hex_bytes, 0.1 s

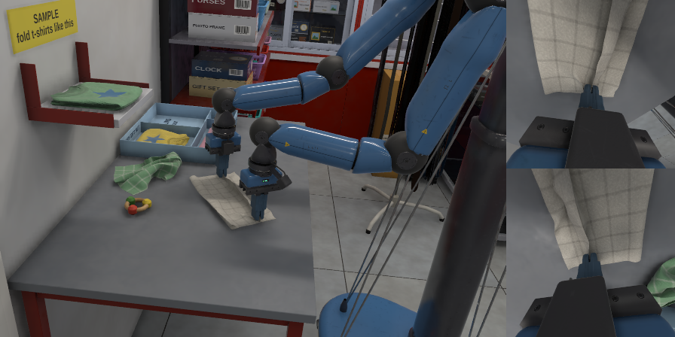R -55 602 1216, -1 100 0, -91 -1 -42, 2. L 52 601 987, -1 100 0, 91 1 43, 2. Base. Camera 1443, 3 43 90, 100 -7 0

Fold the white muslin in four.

802804803800800800FFF7FF7FB807800800800FFF800800800
